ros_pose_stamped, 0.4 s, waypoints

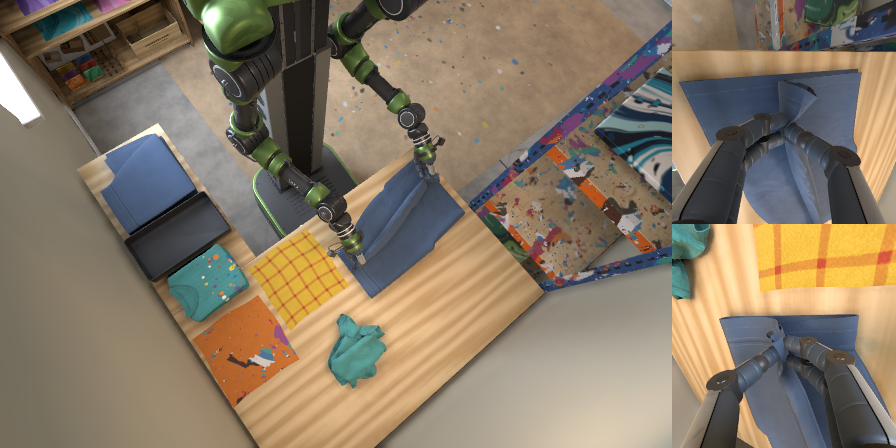R 505 -135 49, 42 3 -91, -91 -3 -42, 1, tips 0 -11 146, 12 7 146, -12 7 147. L 385 252 66, 41 3 -91, 91 -8 41, 0, tips 0 8 144, 12 -4 146, -12 -4 145. Base. Camera 652 -438 1399, -21 22 -95, 56 83 7
right_pose: {position: {x: 0.5051, y: -0.1352, z: 0.0493}, orientation: {x: -0.702, y: 0.679, z: -0.144, w: 0.162}}
right_gripper: {position: 0.0014}
right_thumb: {thumb_x: 0.0000, thumb_y: -0.0115, thumb_z: 0.1457}
right_index: {index_x: 0.0115, index_y: 0.0070, index_z: 0.1462}
right_middle: {middle_x: -0.0115, middle_y: 0.0072, middle_z: 0.1467}
left_pose: {position: {x: 0.3849, y: 0.2518, z: 0.0662}, orientation: {x: 0.718, y: 0.664, z: 0.164, w: 0.132}}
left_gripper: {position: 0.0000}
left_thumb: {thumb_x: 0.0000, thumb_y: 0.0084, thumb_z: 0.1441}
left_index: {index_x: 0.0115, index_y: -0.0040, index_z: 0.1455}
left_middle: {middle_x: -0.0115, middle_y: -0.0043, middle_z: 0.1450}
base: {forward: 0.0000, left: 0.0000, turn_left: 0.000}

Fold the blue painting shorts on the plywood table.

right_pose: {position: {x: 0.5050, y: -0.1360, z: 0.0474}, orientation: {x: -0.701, y: 0.679, z: -0.144, w: 0.164}}
right_gripper: {position: 0.0000}
right_thumb: {thumb_x: 0.0000, thumb_y: 0.0163, thumb_z: 0.1296}
right_index: {index_x: 0.0115, index_y: -0.0131, index_z: 0.1361}
right_middle: {middle_x: -0.0115, middle_y: -0.0141, middle_z: 0.1357}
left_pose: {position: {x: 0.3842, y: 0.2520, z: 0.0650}, orientation: {x: 0.720, y: 0.662, z: 0.162, w: 0.127}}
left_thumb: {thumb_x: 0.0000, thumb_y: -0.0147, thumb_z: 0.1305}
left_index: {index_x: 0.0115, index_y: 0.0145, index_z: 0.1355}
left_middle: {middle_x: -0.0115, middle_y: 0.0131, middle_z: 0.1357}
base: {forward: -0.0003, left: 0.0000, turn_left: 0.000}
